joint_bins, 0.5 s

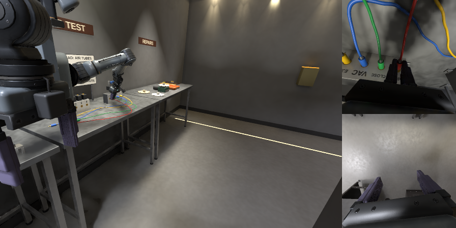R joints 133 -9 119 76 83 46 -148, 531 -408 297, 0 0 -100, 0 100 0, 94. L joints 121 43 94 106 35 20 -82, -49 723 61, -39 9 -92, -22 -98 0, 14. Torso joints 376. Base. Camera 776 -585 470, -17 92 -35, 98 20 7

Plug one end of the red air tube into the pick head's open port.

128 128 128 129 128 128 128 255 129 131 125 126 129 128 128 0 128 128 128 128
